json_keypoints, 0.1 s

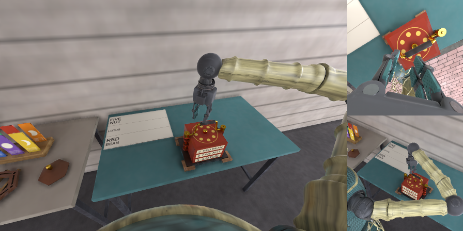R 568 -221 287, 1 -1 -100, -67 -75 0, 36. Base. Head -10 41. Camera 133 -15 695, 74 -13 -66, -17 -98 0
{"arm": {"points": [567.1, -219.8, 407.5, 587.1, -200.1, 287.4, 549.4, -242.1, 287.5]}, "base": [0.0, 0.0, 0.000], "head": [-0.174, 0.722]}

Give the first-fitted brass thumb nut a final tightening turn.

{"arm": {"points": [567.1, -192.1, 397.2, 582.5, -169.1, 277.1, 552.3, -216.9, 277.4]}, "head": [-0.171, 0.722]}
